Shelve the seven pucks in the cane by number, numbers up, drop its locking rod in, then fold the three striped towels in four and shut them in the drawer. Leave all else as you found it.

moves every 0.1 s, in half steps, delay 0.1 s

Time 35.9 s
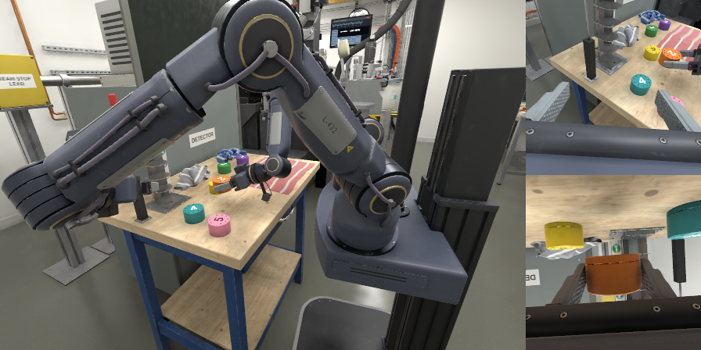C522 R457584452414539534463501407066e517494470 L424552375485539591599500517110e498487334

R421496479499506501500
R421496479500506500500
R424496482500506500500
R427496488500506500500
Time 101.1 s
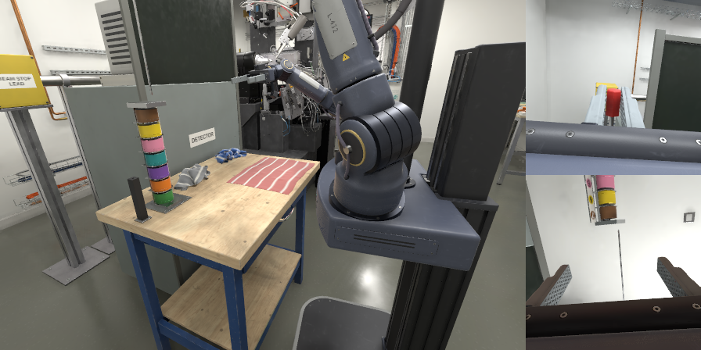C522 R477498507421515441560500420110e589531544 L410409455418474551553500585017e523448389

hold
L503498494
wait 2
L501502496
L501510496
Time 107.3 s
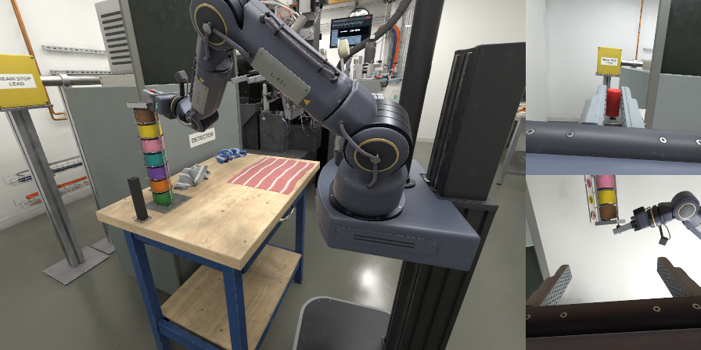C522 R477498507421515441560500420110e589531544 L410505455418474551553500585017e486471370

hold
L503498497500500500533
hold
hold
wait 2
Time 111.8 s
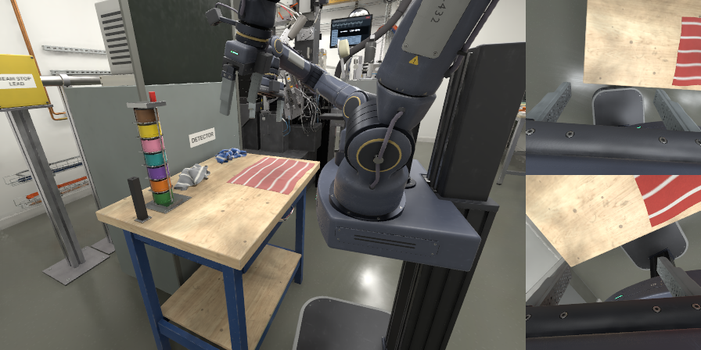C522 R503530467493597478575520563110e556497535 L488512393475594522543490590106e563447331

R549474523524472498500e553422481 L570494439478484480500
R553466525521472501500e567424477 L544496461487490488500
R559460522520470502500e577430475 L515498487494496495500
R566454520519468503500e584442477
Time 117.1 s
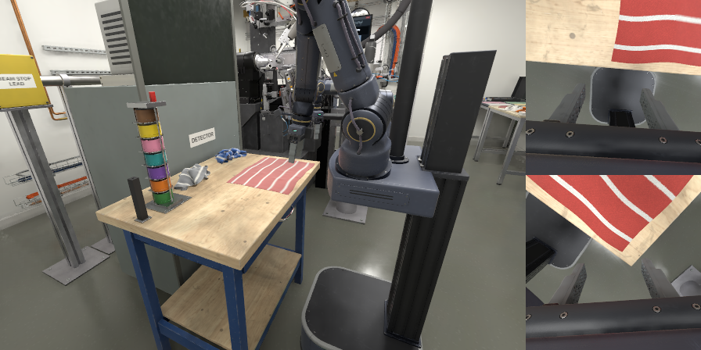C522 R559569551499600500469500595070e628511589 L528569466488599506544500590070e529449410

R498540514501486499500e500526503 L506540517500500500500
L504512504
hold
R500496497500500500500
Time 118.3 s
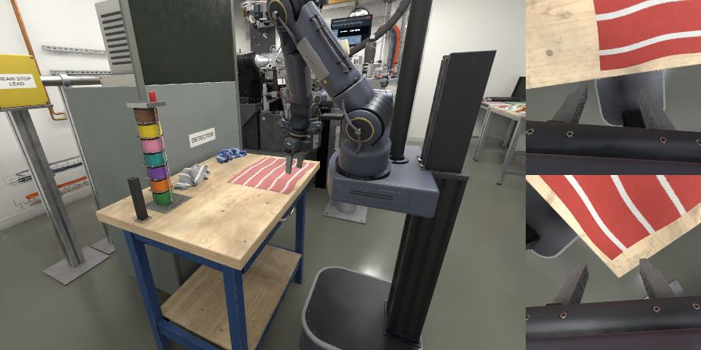C522 R557580554500600500449500586066e627520590 L527580470490599507566501575065e518457425

R499516499500484500500e494516500 L492516503497534500500
R499516499500484500496e499518501 L492516500497534500497
R500514500500486500500e499512499 L492516500497532500500
R500516500500486500500e497510503 L490516502496532499500
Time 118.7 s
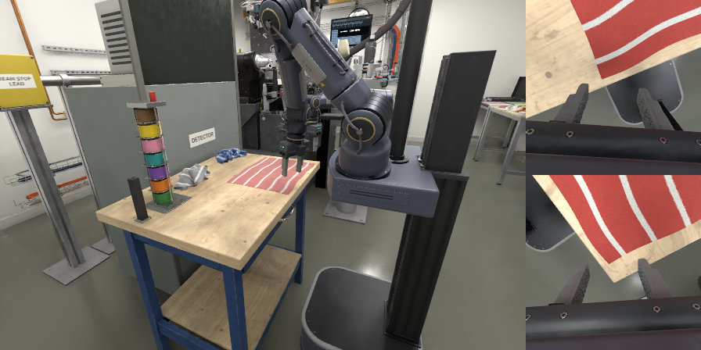C522 R557585555500600500438500579062e626523590 L524584471493600507585503553062e513461426

R500516500501484501500e496512499 L492516503496534499500
R499516499501484501497 L492516503499534499497
R501516499500484500507 L493516502499532499507
R500516500500484500500 L492516500497534500500
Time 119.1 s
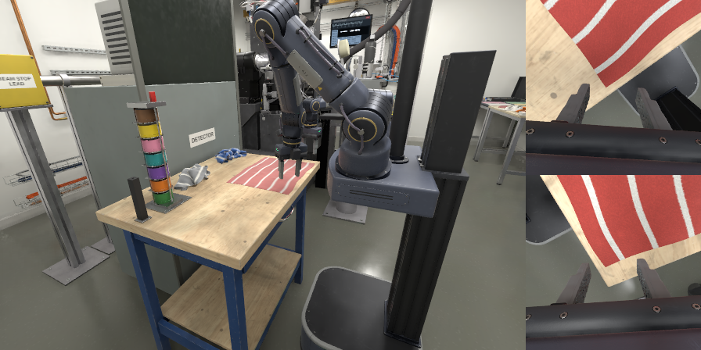C522 R557588555500600500430500572059e626525590 L523588472495600506595503532059e509464427

R499514499500486500500 L490516502497534500500
R499516499500486500496 L492516503497532500496
R500516500500486500500 L493516502497532500500
R500516500500484500495 L492516500497534500495
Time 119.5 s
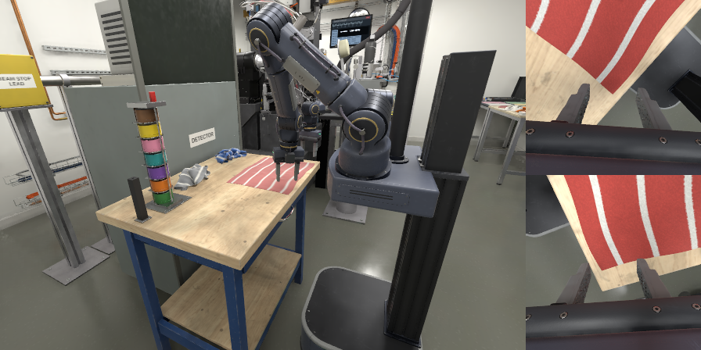C522 R556592555500600500422500562059e626527591 L520592473497600504600503504059e505470428

R499516499501484501505e497514500 L490516502496534499505e479526497
R497514500501486501500e496516499 L492516503496532499490
R500516500500486500500 L493516502499534499500
R500516500500484500497 L492516503499534499500
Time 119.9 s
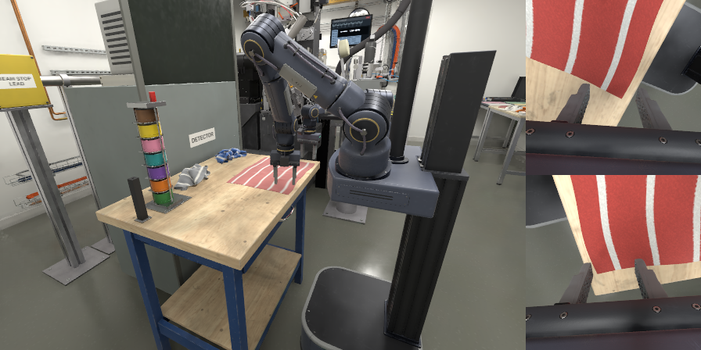C522 R556596556500600500416500554054e625529590 L518595474499600502598501481059e501474428

R500516500500484500507 L490516502497532500500
R500516500500486500500 L490516502497532500500
R500514500500492500500 L494516500497522500500
R500514497 L499516499500512500500
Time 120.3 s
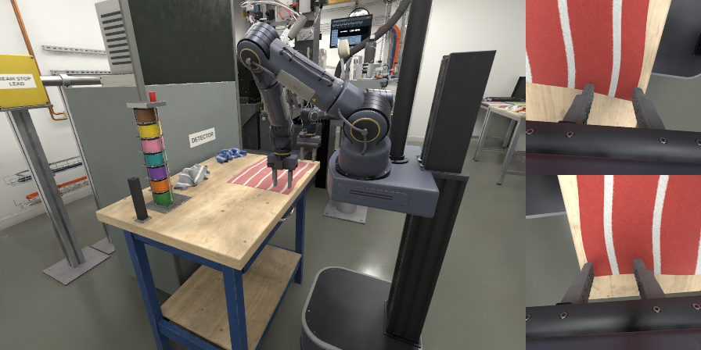C522 R556600556500600500410500545051e625531590 L516599475500600500591500459049e498478429

R500516497 L501516499
R501516499e501518499 L501518499500500500504
R501514499 L501516499
R501512499 L501514499
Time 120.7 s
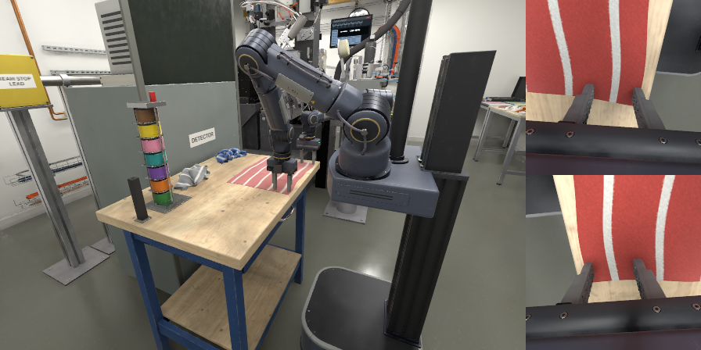C522 R556603556500600500410500544051e625533590 L516603475500600500590500456049e497481431

R501510499 L500510497
L501510496500500500497
hold
hold
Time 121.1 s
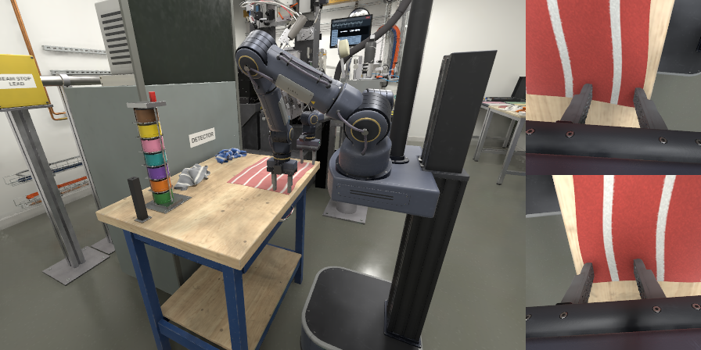C522 R556603556500600500410500544051e625534590 L516603475500600500590500456050e496482432

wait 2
R501508499 L500506497
R501506499500500500493 L500504497500500500494
R499504499 L497504500
R497504500500500500490 L494504500501500501493
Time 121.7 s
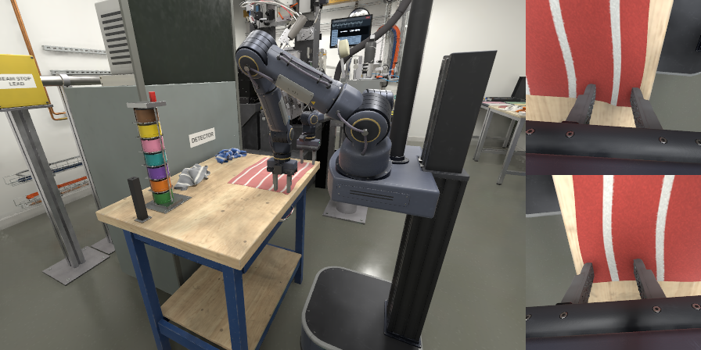C522 R555603556500600500410500544051e625534590 L516603475500600500590500456044e497482432

R496504502500500500490 L493504502
R494504503500500500490 L493504502500500500494
R496504502500500500490 L493504502
R493504502500500500490 L493504502500500500493
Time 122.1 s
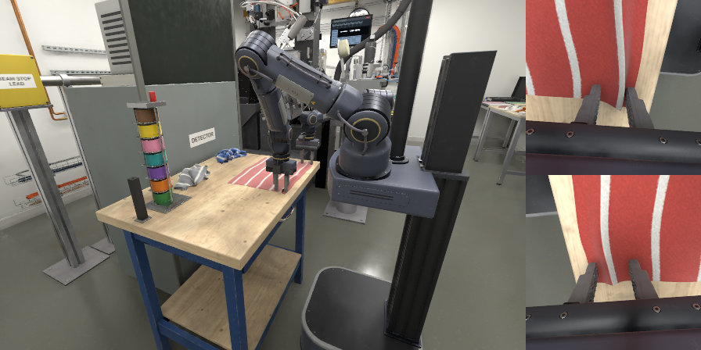C522 R554603556500600500410500544040e624533590 L515603475500600500589500455031e496483431

R494504500500500500494 L493504502
R496504502500500500490 L494504500501498501494
R496504502 L493504499
R494504503500500500493 L493504499499500501494
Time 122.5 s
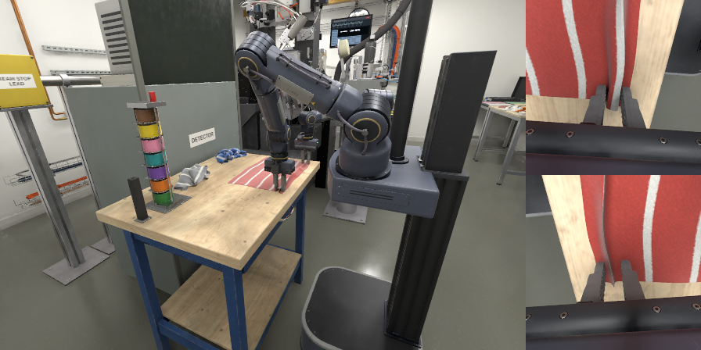C522 R553603557500600500410500544020e623533591 L514603476500600500590500456018e496483431

R493504502 L492504500
R496504502500502500495 L493504502500500500495
R496504502 L493504502
R494504503 L493504502501500501494
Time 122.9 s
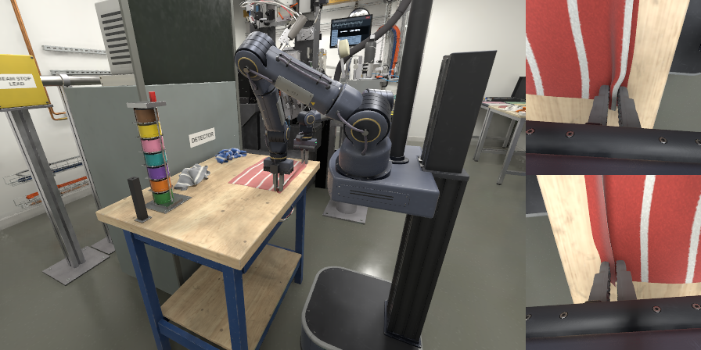C522 R552603558500600500410500544007e621533591 L513603477500600500589500455011e496483431

R494504503 L493504502501500501494
R494504503 L493504502500500500495
L496504499500498500495
L497504497
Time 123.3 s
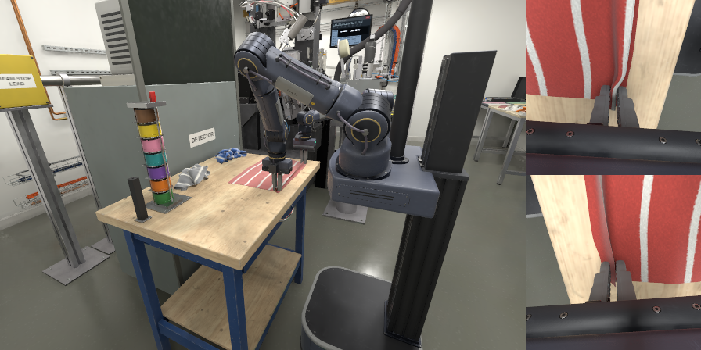C522 R551603558500600500410500544007e620533591 L511603477500600500589500455009e496484431

hold
hold
hold
R494486503499500499500e493502499 L492486500499500499500
R486470506498500496500 L485468505497500494500
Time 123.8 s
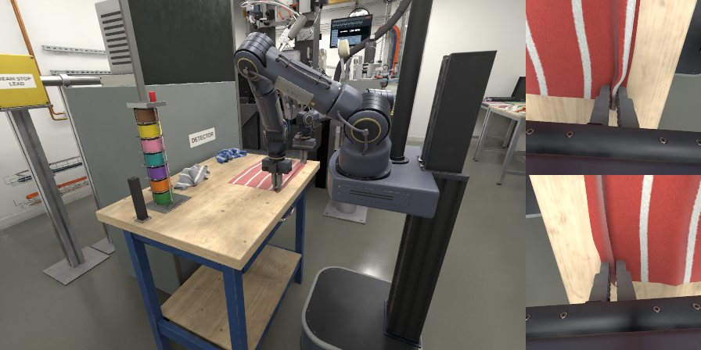C522 R551603558500600500410500544007e620533591 L511603477500600500590500456009e496484431

R482460508497500494495 L482458508495500493500
R481458509498500493500 L481460509497500494500
R476460511497500492500 L479462511498500493500
R474462514495500493500 L474464514497500492500
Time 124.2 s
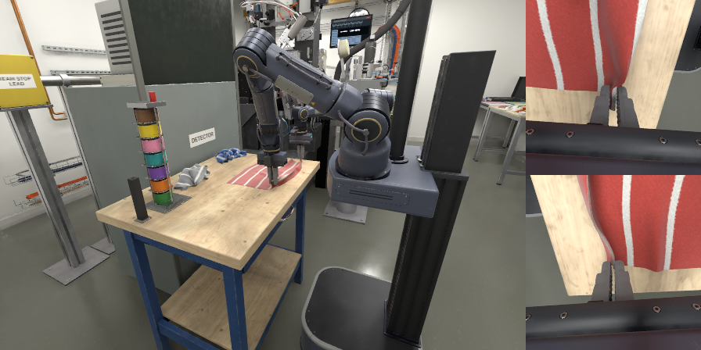C522 R546595561505600498411506544002e614528591 L507595480505600497589494456008e496481425

R471468514497500494500e467492500 L470468515497500492500
R468472517498500493500 L468472517497500494500e491514492
R464476519497500492500 L467476518497500494500e490518499
R463478520495500493500 L464480519497500494500
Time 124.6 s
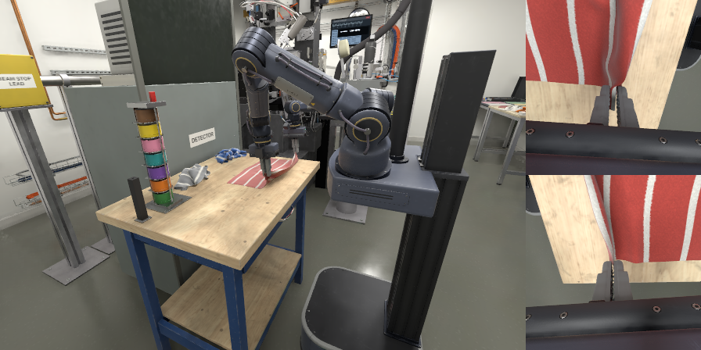C522 R539588565511599495411512544002e606526591 L500588484511599495589488456008e495484424

R463484520497500494500 L461484519495500493500
R464490521498500493500 L461490521497500492500
R461496521498500493500 L460496523498500493500
R463500520497500494500e454510491 L461502519497500494500
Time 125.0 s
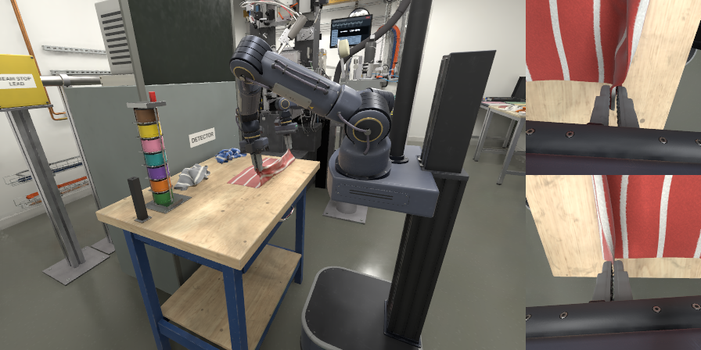C522 R532585569515599492412517544002e599524590 L492585488516598492588482456008e493487426

R463504520497500494500e453512489 L464506519497500494500
R464510519498500493500e450508487 L464510519497500494500
R464514519498500493500e451510485 L464514519497500494500
R467518518497500494500e450516484 L467518518497500494500
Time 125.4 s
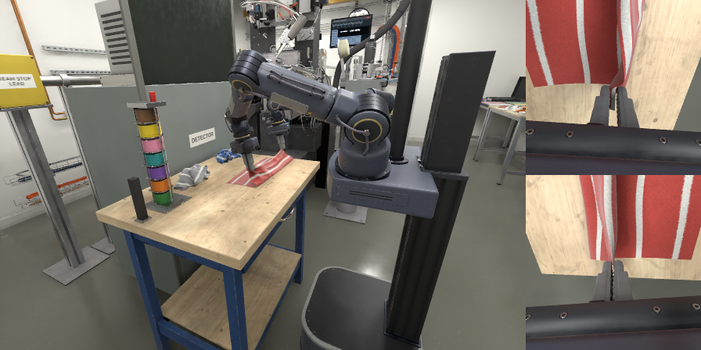C522 R522587574521597489413524543002e587526587 L483587493521597490587476457008e490496433

R471526517497500494500 L470526515497500494500
R474526514498500493500 L472528515497500494500
R476530511498498493500 L477532514497500494500
R478534509497498494500 L479534511497500494500
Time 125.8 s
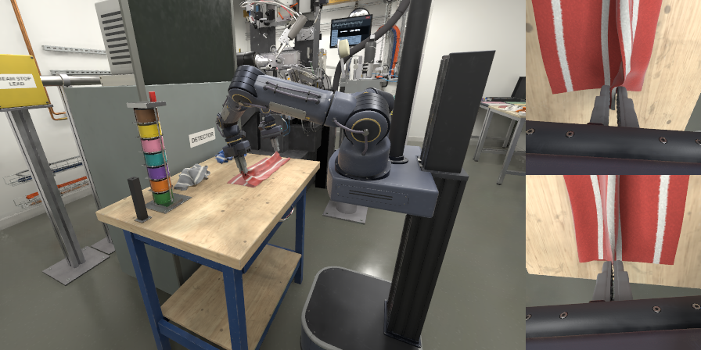C522 R515593578526596487414529542002e577530583 L476593497526596487586471457008e489506440

R483534509497500494500 L483536506497500494500
R488534508498500493500 L486534506497500494500
R493520502 L492522503
R499504499
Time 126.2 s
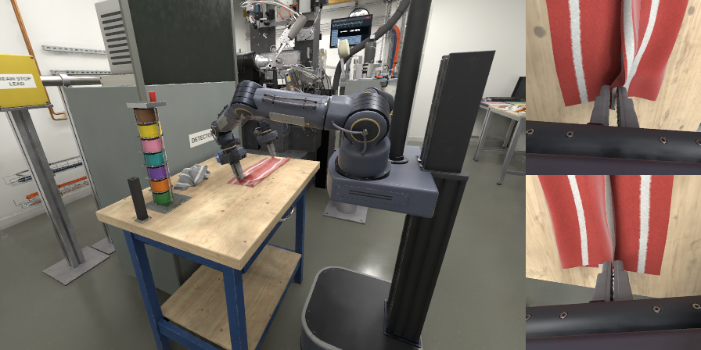C522 R512600580531594485416534541002e571533580 L472600499530594485584466458008e489513445

hold
hold
R501498499500500500518 L501498499500500500514
L501498499500500500511
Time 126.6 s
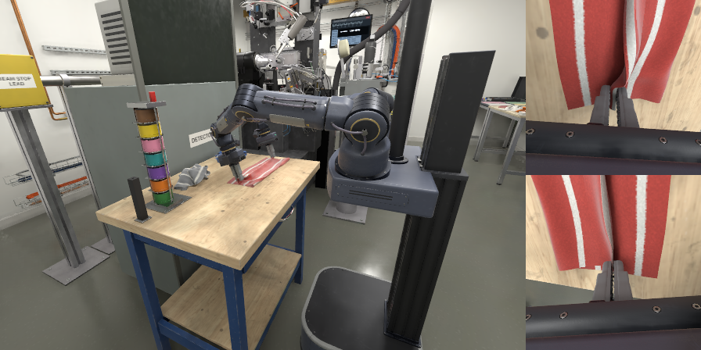C522 R512601580531594485416534541002e571533580 L472601499530594485584466458008e490514445

L501496499
hold
hold
hold
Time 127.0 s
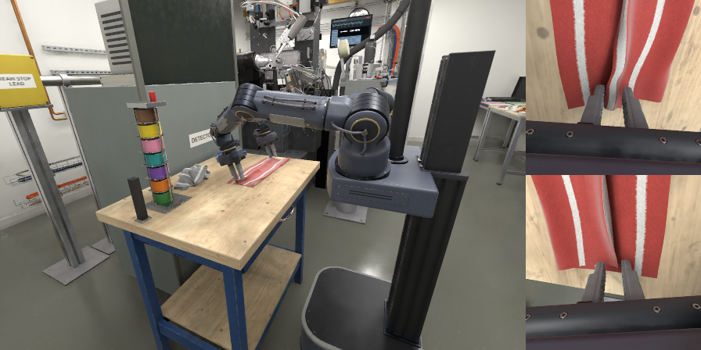C522 R512601580531594485416534541020e571533580 L472600499530594485584466458019e490514445

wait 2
R499498499
R492498503 L492500503
R483498506 L482500508
R479498508 L481498509
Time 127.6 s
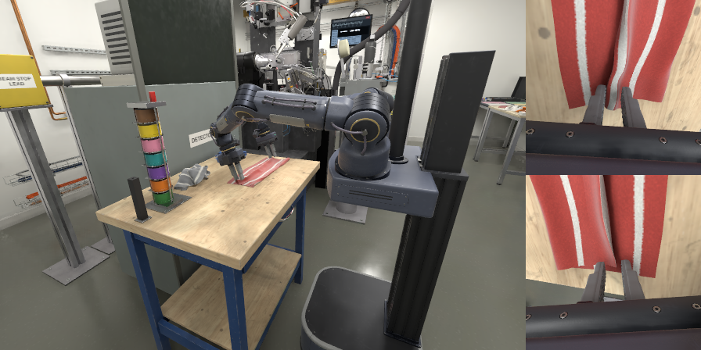C522 R511601581531594485416534541020e570533579 L471600500530594485584466458019e490514446

R479498508 L481498509
R481498509 L479498508
R481498509 L479500508
R478498509 L479498508
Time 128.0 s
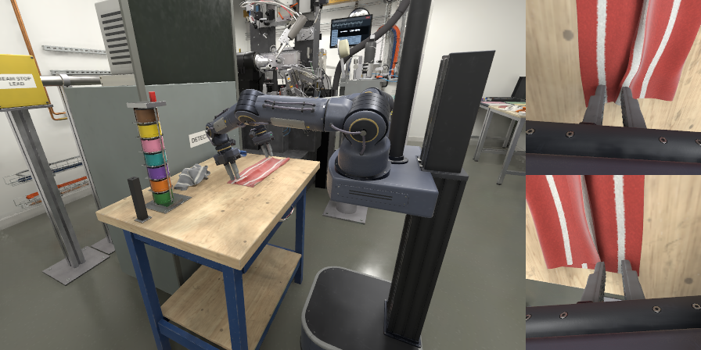C522 R505601583531594485416534541020e562533574 L465600503531594485584466458019e492520452

R478498509 L481498509
R479498508 L479500508
R482498508 L482500508
R490498505 L492498503
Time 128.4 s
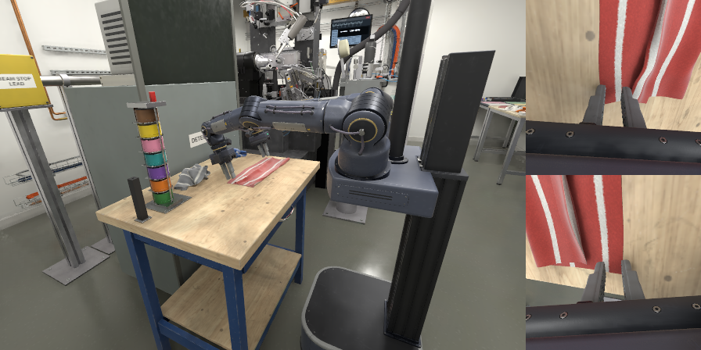C522 R501601586531594485416535541020e556533569 L461600505531594485584466458019e494524457

hold
hold
hold
hold
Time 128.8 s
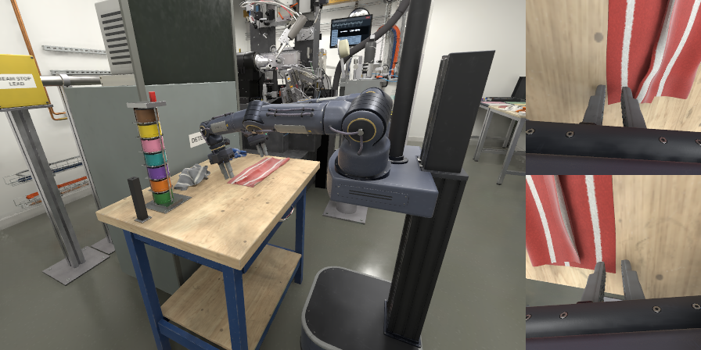C522 R499601587531594485416534541020e554533567 L460600506530594485584466458019e496527460

hold
hold
L504498496
R504496496
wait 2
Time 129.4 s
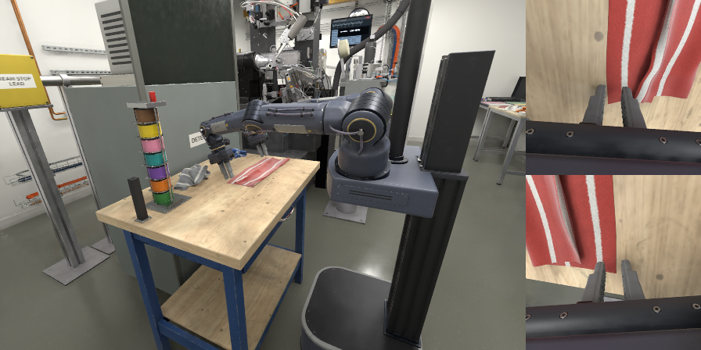C522 R499600586531594485416534541020e554533567 L460600506530594485584466458019e496527460

hold
R505474491501506501505 L508472497500496500505
R508452486501512501508e525484523 L515450498499490501508
R509458484504520501500 L518458498499478504500
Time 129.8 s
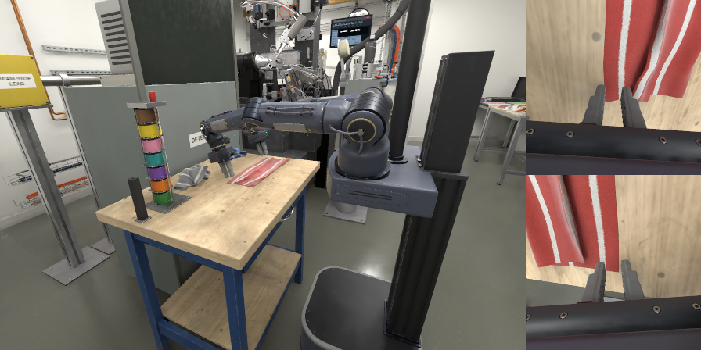C522 R500597586530594485417534544020e555532568 L460597506531594485585466460019e495525459

R508484483506528503513 L517484499499470507510
R506496481507532504500 L514496499499468507500
R509498481509534502506 L517498502499466507505
R509500478507534501500 L520500502498466509500
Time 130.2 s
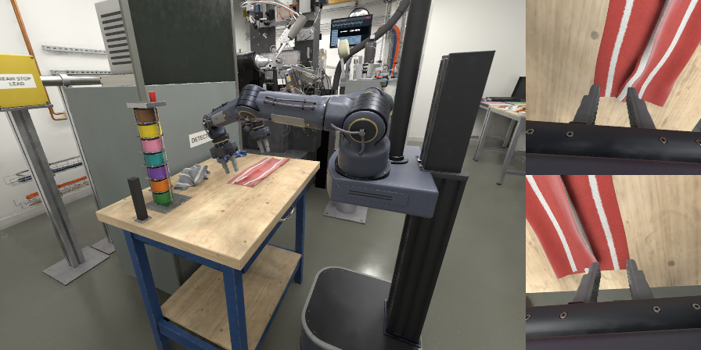C522 R501594582525596484427529562039e562530575 L464593506528595490593470480038e492515452

R509500478506534503506 L520500499498466509506e492482476
R509500478507532504500e523510516 L520500499497468506500
R509500478509532502505 L518502501497468506506
R509502478507534504500 L520502502499468507500
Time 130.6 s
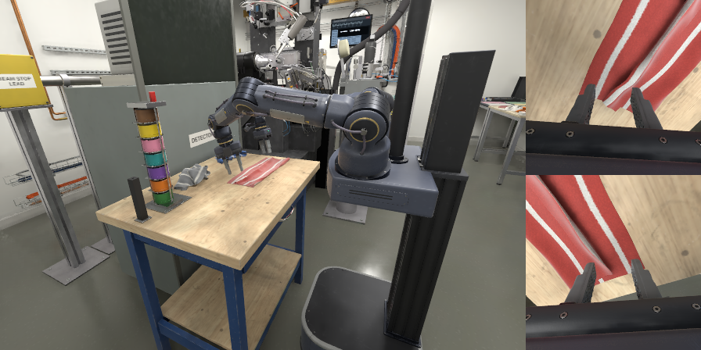C522 R503594578519597484445524580050e569530579 L468594506525597495597476505050e491509446

R509502478506534503506 L521500501498468509505
R508500480506532503500 L518498501498466509500
R509500481509532502506 L518500501499466507506
R509500481509532502500e519502509 L520502499499468507500
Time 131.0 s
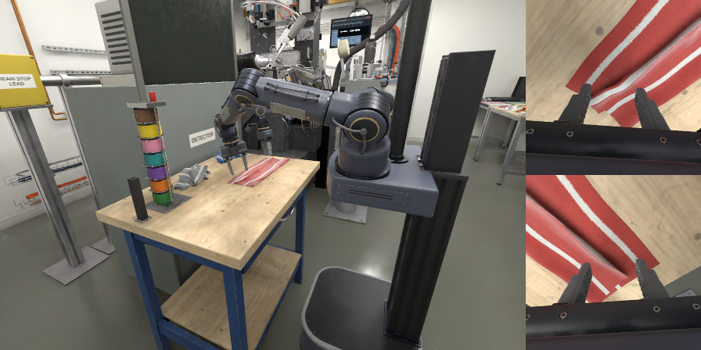C522 R504594574513598485466518592062e574530582 L472594507519598498594482530061e491503444

R509502478507534504506e514508508 L520500499496468507506
R509500478506534503500e516508506 L518500501496468507500
R509500478507534501505 L518500501499466507505
R510502480509532502500 L520502499499466507500
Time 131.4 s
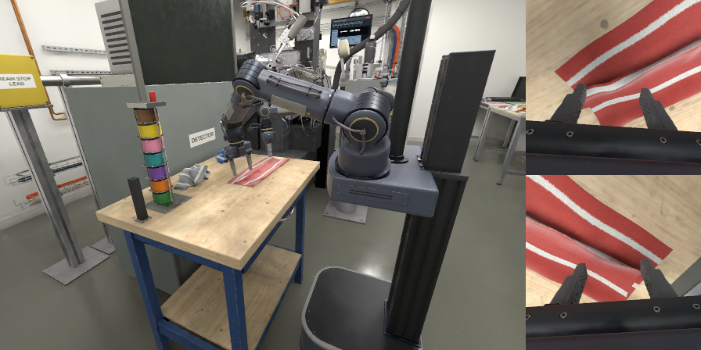C522 R506595570508599488491512599073e579531584 L476595507514599500584488553072e492498443

R509500481509532502506 L520500499498468509506
R509500481507534504500 L518500501498468509500
R509500481507534504506 L518500501499468507506
R509500481507532501500e504504501 L518500498497468506500
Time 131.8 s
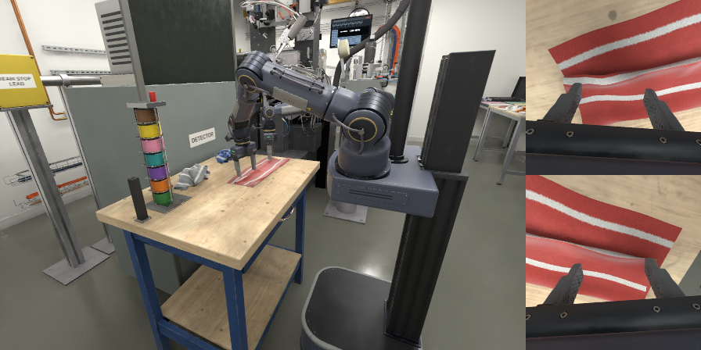C522 R508596566503600493516506599085e582530585 L479595508507600501569494572084e495493445

R508500480507532501505 L518500498496468507505e513486515
R509502478507532504500 L518500501498466509500
R511502483507530504500 L517502499499470507500
R507510490504520501500 L513512498499482504500
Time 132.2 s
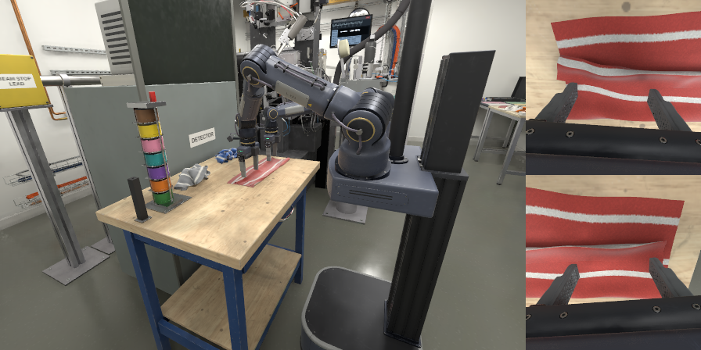C522 R509596562500600499539501592090e583530586 L483596508501600500549499587089e499488448

R503522494 L506522497
R500528497 L501528499
R499524499 L499526499
R494512503 L493514502
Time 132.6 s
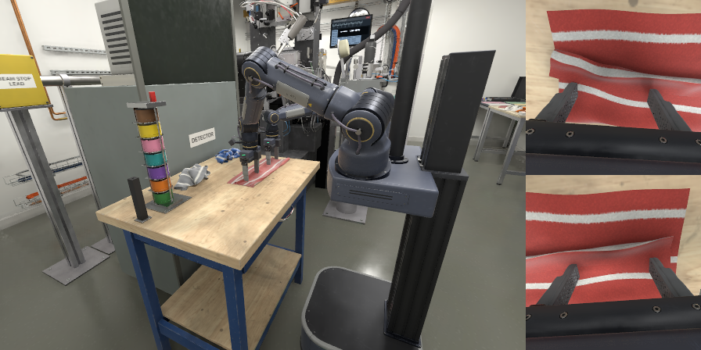C522 R510601561500600500545500589090e583531586 L484601508500600500544500590089e499489451

R487504505 L487504505
R485498505 L483498506
R483498506e487510493 L483498506
R483498506 L483498506
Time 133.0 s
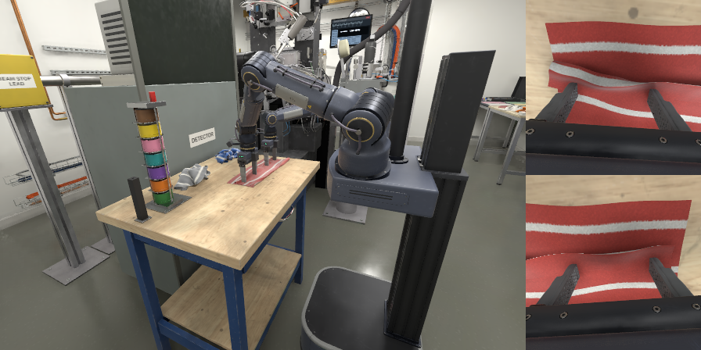C522 R507602562500600500545500589090e581532585 L481602509500600500544500590089e499492452

R483498506 L482500508
R483498506 L483498506
R485498508 L483498506
R485498508 L483498506
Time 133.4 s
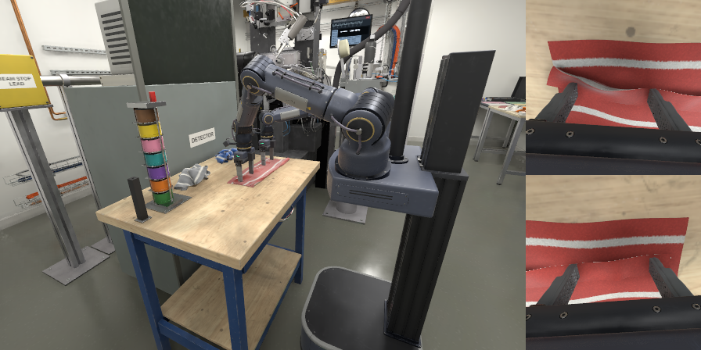C522 R503602564500600500545500590090e578533584 L477602511500600500545500590089e498495453

R483498506 L483500506
R483498506 L482498508
R483498506 L482498508
R483498506 L483498506
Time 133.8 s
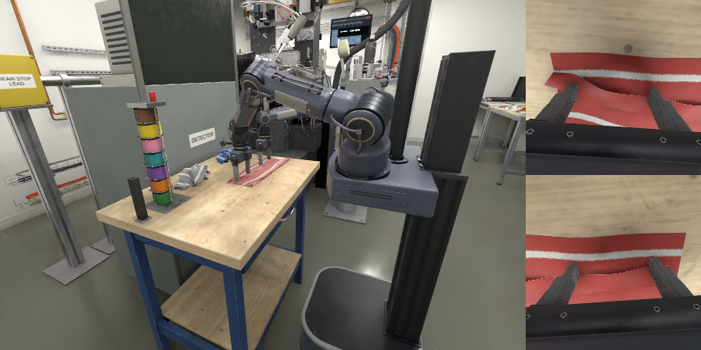C522 R498602567500600500545500590090e575533582 L473602514500600500544500590089e497498454

R483498506 L483500506
R483498506 L483498506
R486498506e488506492 L485498505
R492498503e490510493 L492498503
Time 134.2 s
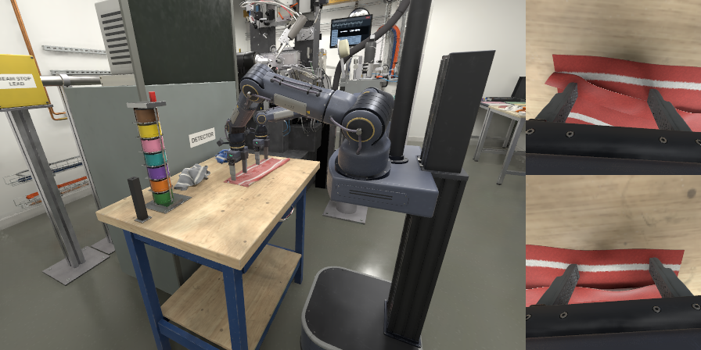C522 R495602568500600500545500590090e572533581 L469602515500600500545500590089e497500455

hold
L501498499
hold
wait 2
L500500500
